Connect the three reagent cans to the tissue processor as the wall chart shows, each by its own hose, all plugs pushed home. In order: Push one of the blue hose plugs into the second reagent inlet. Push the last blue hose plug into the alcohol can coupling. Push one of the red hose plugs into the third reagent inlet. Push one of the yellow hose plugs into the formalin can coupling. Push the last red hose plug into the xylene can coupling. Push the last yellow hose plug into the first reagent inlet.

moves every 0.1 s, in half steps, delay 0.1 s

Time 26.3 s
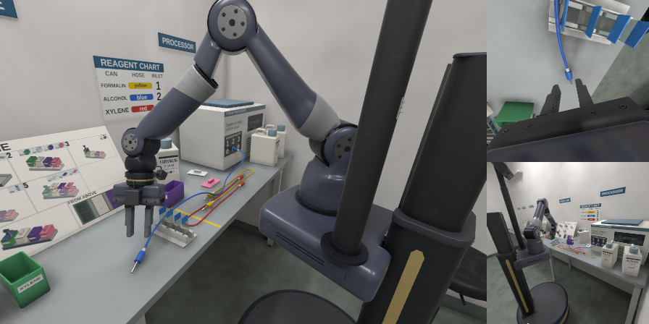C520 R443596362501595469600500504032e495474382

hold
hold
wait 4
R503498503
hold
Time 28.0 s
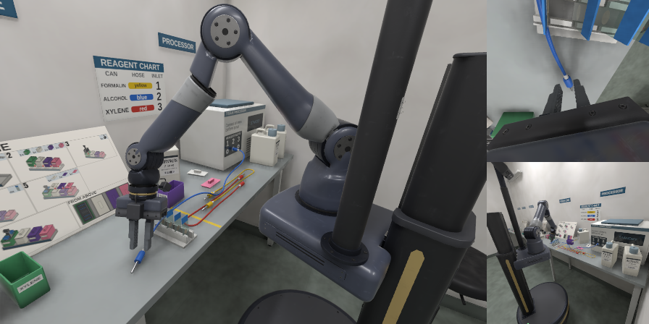C520 R444606360499595469600499495025e492480381

R502524492
R501516494
R500508498
hold
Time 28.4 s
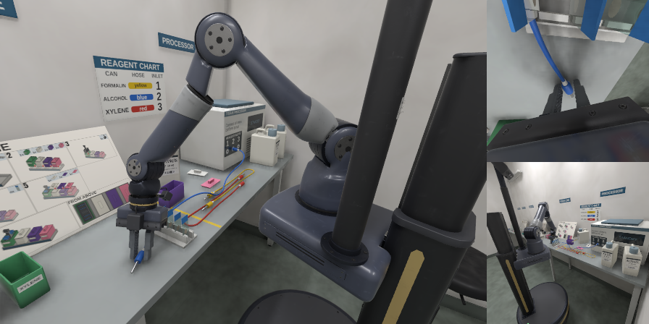C520 R444610358498595469600500494025e490482380

R502498500
R502498500500500500475
hold
hold
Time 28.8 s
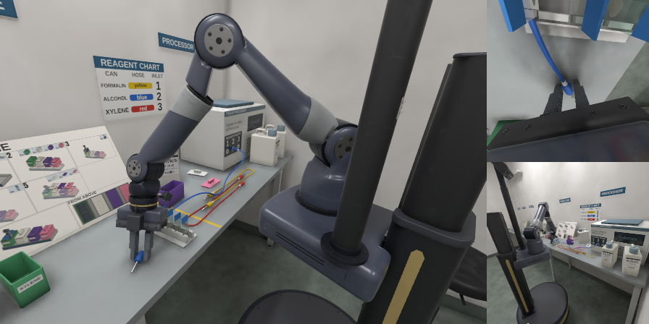C520 R444610358498595469600500494016e490482380

hold
R502498500
R502496500
R502494500
R502488500
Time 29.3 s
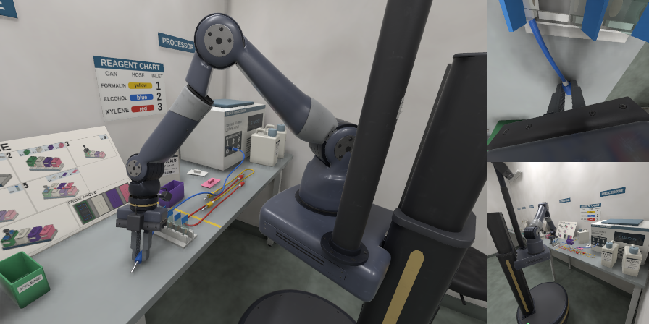C520 R444609358498595469600500494015e490482380

R502480500
R502470500
R502468500
R502478500
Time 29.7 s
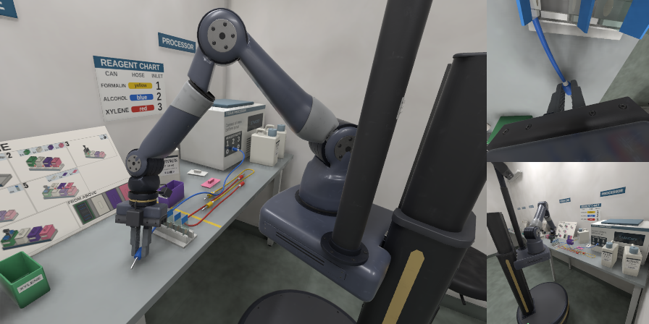C520 R444605358498595469600500494015e492478380

hold
hold
hold
R501480502500500502500
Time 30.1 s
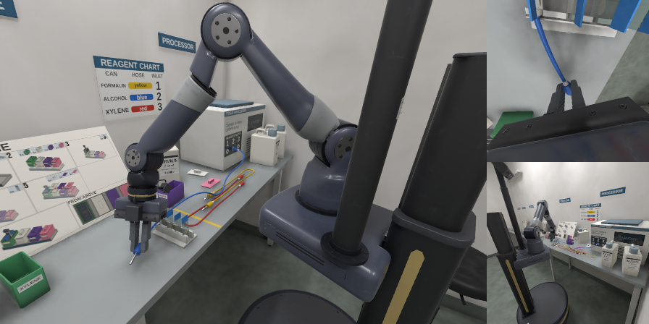C520 R444603358499595469600500494015e493478380

R499456504
R495430513501498504500
R488412524503494505500
R486406540504492507500
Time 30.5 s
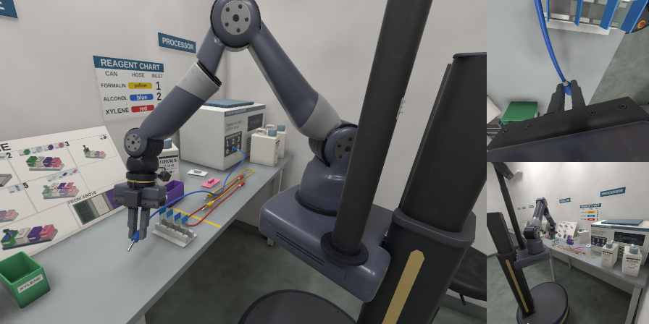C520 R443592360496595470600502495015e497472381

R485410552506492510500
R492412566507490512500
R499420572509490513500
R512426579510490511500
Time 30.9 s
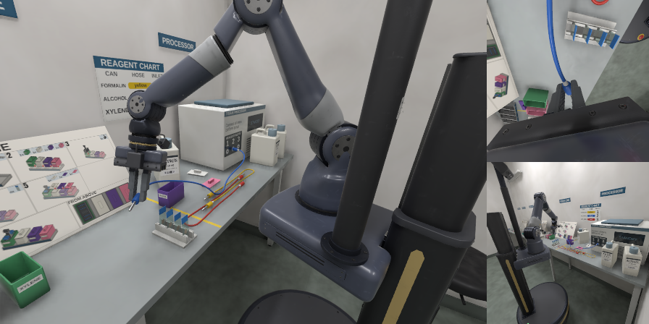C520 R441571375490596475599511503015e511460388

R523430584510490509500
R535438587510490509500
R543448585511490507500
R552454584511492507500
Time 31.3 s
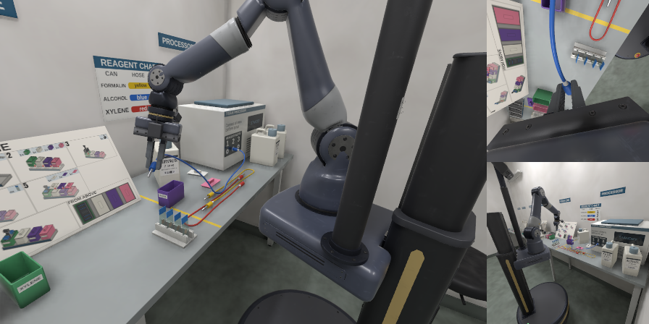C520 R448557393485597481598517512015e524452393

R556458585511492507500
R562460585509492506500
R564466583509492504500
R566470584511492505500
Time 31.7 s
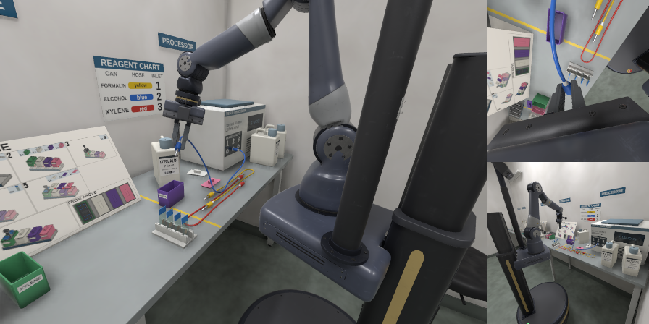C520 R459550409482597485596521518015e536448395

R568470584511492505500
R569472582511494507500
R568474584511494507500
R568474584513494505500
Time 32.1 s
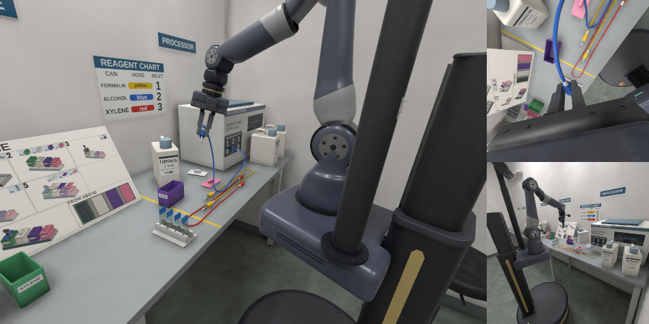C520 R475543429477597492593524526015e551444395

R570476585513494505500
R572478585513494505500
R573482583513494505500
R573484583513494505500
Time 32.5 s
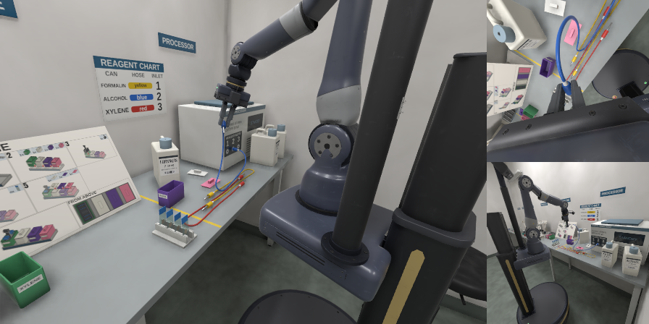C520 R491538446472596500591526533015e559443393

R573486581513494505500
R576490584513494505500
R575494582514494503500
R575498580514494503500
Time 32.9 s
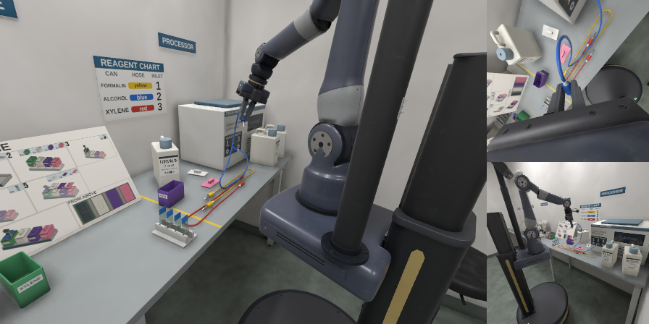C520 R507536464468595507588526540015e561443393

R578502578513496505500
R579506581513496505500
R578508578514494503500
R578510576514494503500
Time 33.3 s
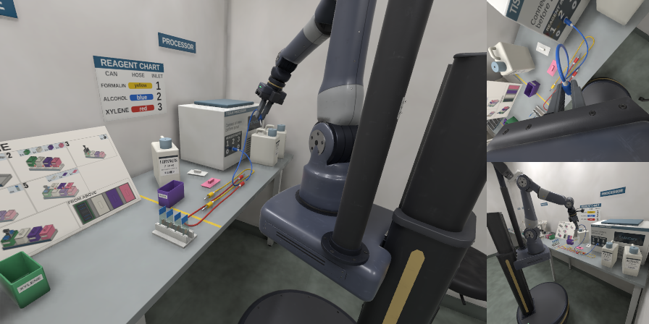C520 R524537480464592515585526546015e562444399

R580512577515496506500
R578512576515496506500
R578512576516496504500
R576512578516496504500
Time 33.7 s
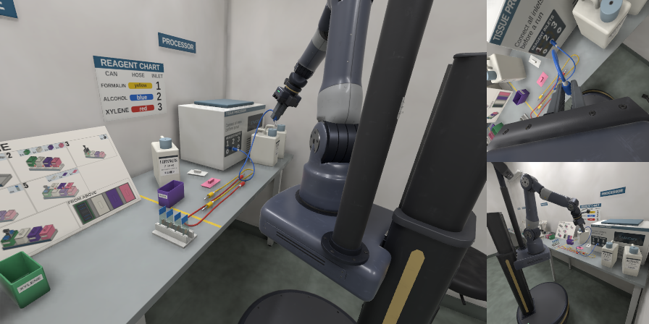C520 R541539496459588523582524552015e564446410

R573510581517496506500
R566510584517494506500
R561508589519494507500
R551506595519494507500
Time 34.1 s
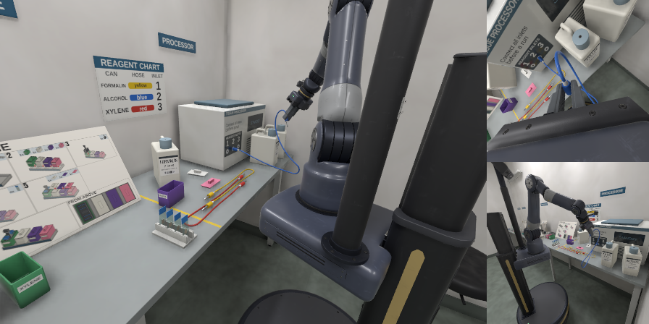C520 R556541515454583532578521558015e571451424

R544502599519494507500
R533500603521494507500
R522498604523494508500
R514496606522494510500
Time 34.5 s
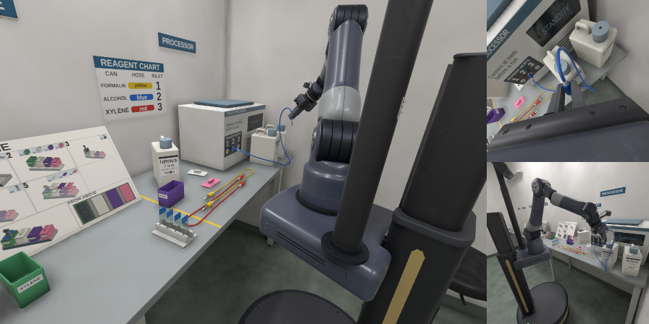C520 R565542538448574542574516565015e577461440

R505494608522494510500
R496490610523494508500
R488490610525494508500
R480492602524496510500
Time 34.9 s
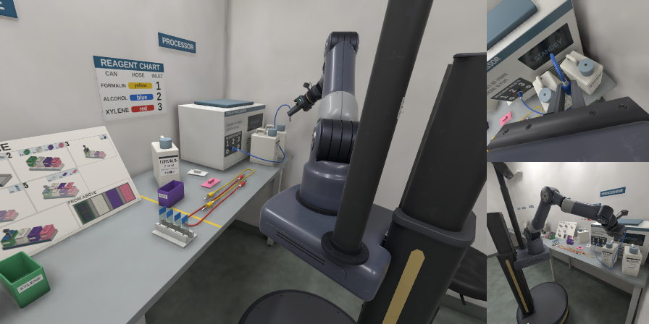C520 R565541562441564550570509571015e580475455

R475496597524496510500
R473506578520496509500
R474516556517496508500
R483520529
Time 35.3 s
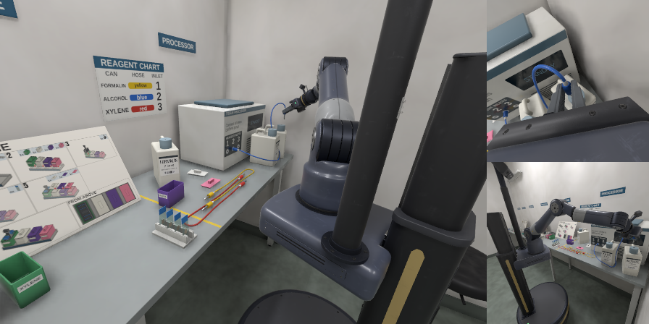C520 R561543580436552557567502574015e581492467

R492522508504500501500
R497512497502500500500
hold
hold
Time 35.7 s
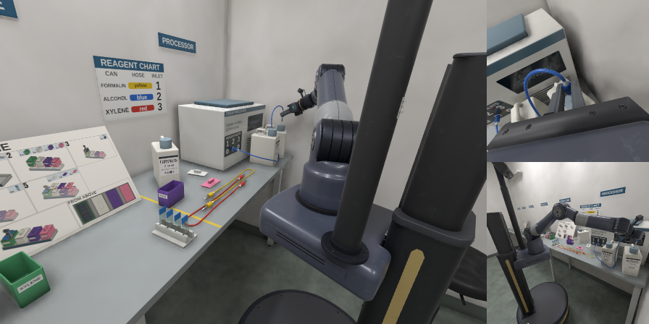C520 R560546581435550557567501574015e580494468

hold
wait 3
R499498496
hold
hold
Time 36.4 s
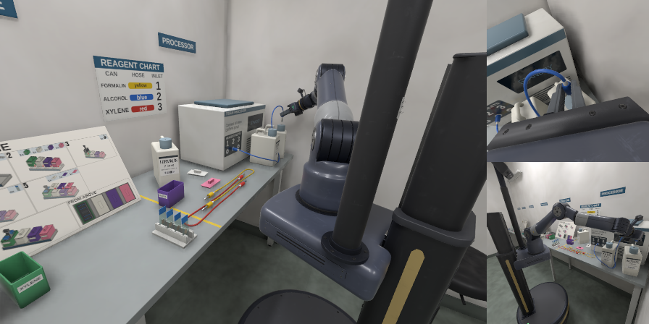C520 R560546581435550557567501574015e580494468

R499496498
hold
R499498498
R499506496502500500500
R501512494
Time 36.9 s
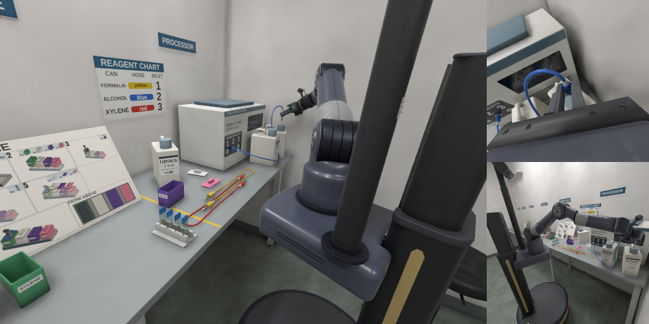C520 R560546581435550557567501574015e580493468

R501514494502500500500
R501514496
R499512496
R499508496
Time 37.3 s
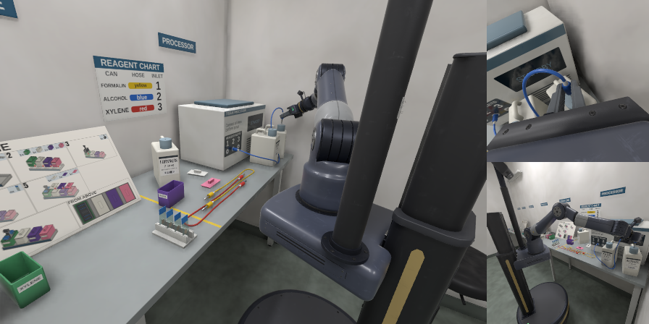C520 R560549580435549558567500574015e580494468

R500508498
R500510498
hold
hold
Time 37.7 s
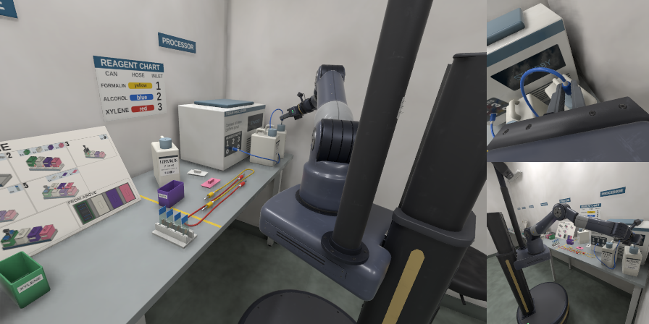C520 R560551580435549558567500574015e581495468

hold
R499510498
R499518498
R499522498501500502500
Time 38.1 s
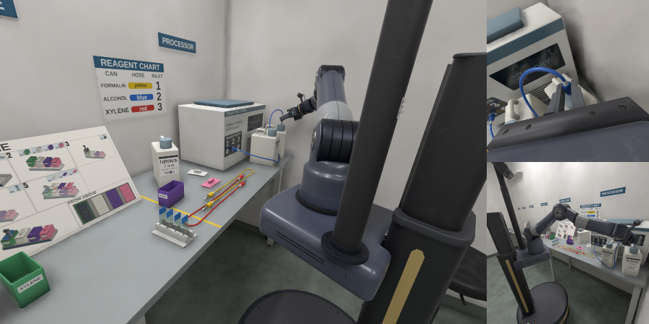C520 R560553580435549558567500574015e581496469

R498526500
R496524499499500498500
R496528501495500495500
R496538501497500497500
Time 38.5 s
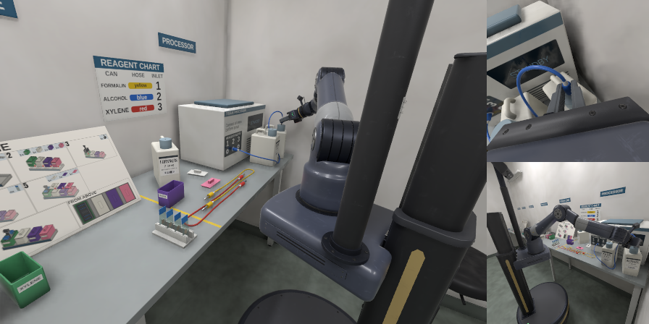C520 R560555580435548559567499574015e581497469

R494542501498500500500
R493538502497500497500
R493536502493500494500
hold
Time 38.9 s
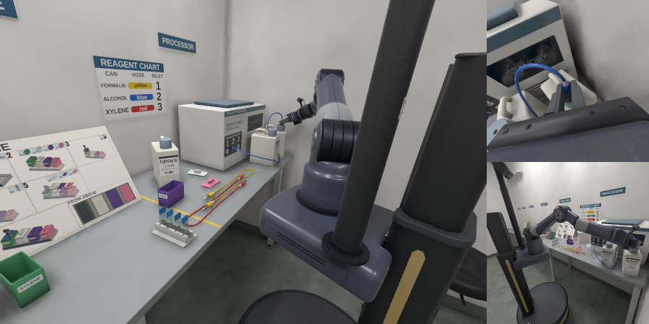C520 R560558580435548559567500574015e581499470

R493534502495500497500
R496520499497500497500
R499504498
R499498498498500500500
R499494498
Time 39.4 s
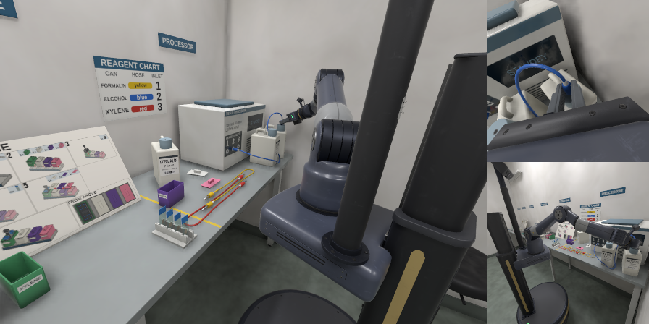C520 R560558580435548559567500574015e581498469

hold
hold
hold
R499494496500500500517
hold
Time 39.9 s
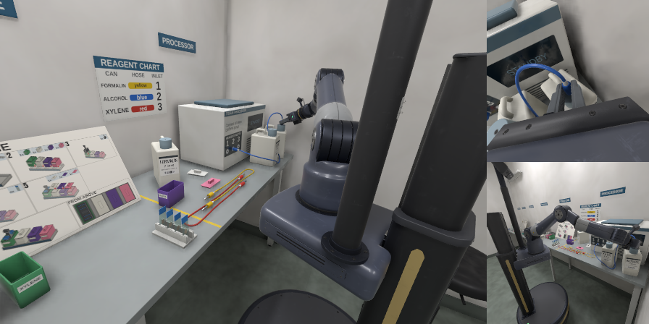C520 R560558580435549558567500574015e581497469

hold
R500498498
hold
hold
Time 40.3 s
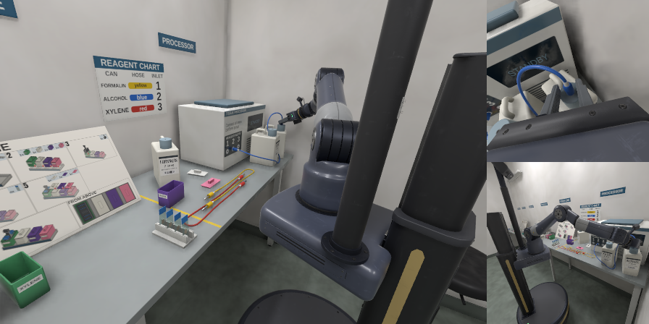C520 R560557580435549558567501574032e581497469

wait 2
R513490487
R525480473
R534470463499502498500
R529470456495506497500
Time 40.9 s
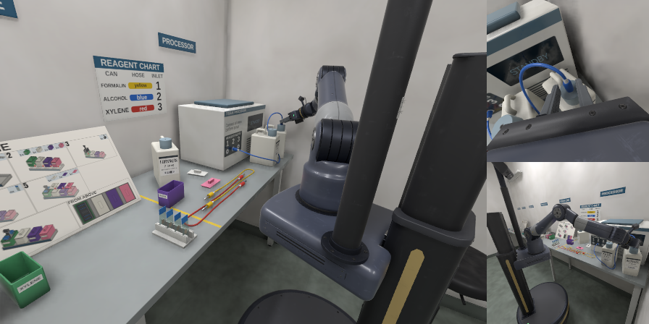C520 R563554576435549558567501574032e583491466

R511476453487514495500
R492482449481520491500
R477488443478522489500
R467492439478524489500
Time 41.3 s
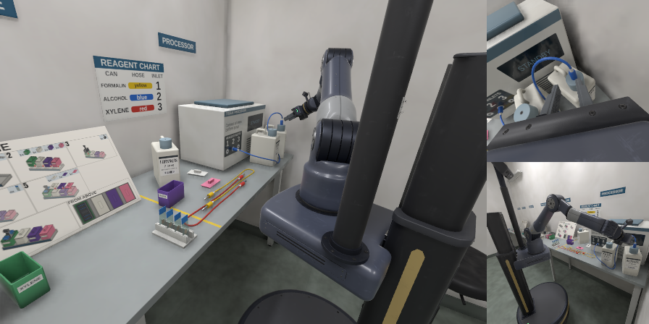C520 R564550566445558560575504566032e578476456

R463494433478528489500
R460494427478528489500
R459496424480526489500
R456500426482526489500
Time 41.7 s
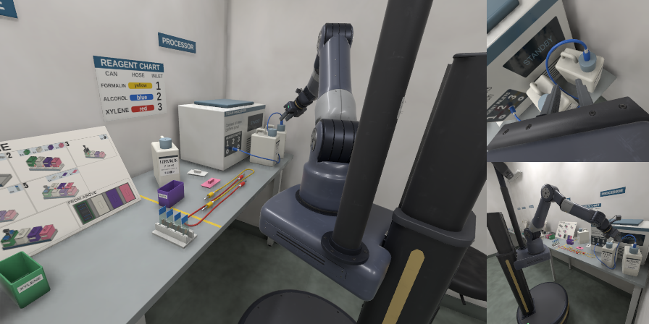C520 R556549551462572558588507548032e569462443

R458504428485524492500
R459506432487522495500
R461512439486520497500
R463516442488518497500
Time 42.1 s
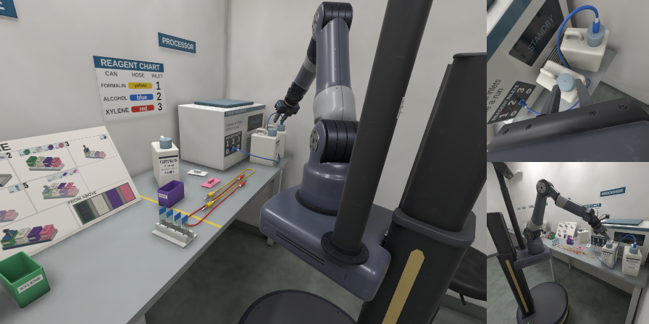C520 R547550536477580555595506531032e562455433

R466518445490518498500
R466518445490518498500
R466522446492516498500
R465522448494516499500
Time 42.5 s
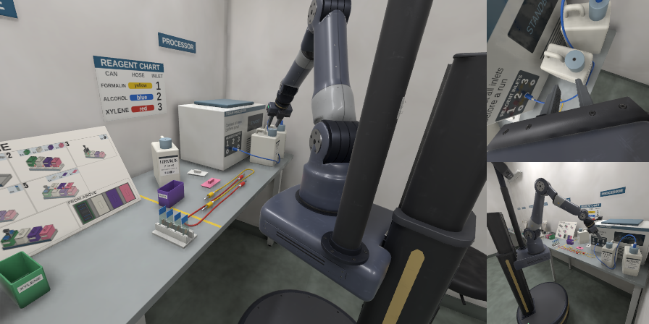C520 R539555524486584552598505517032e557453428

R465524448494516501500
R465526448492514500500
R466526446492514498500
R466528446494516499500
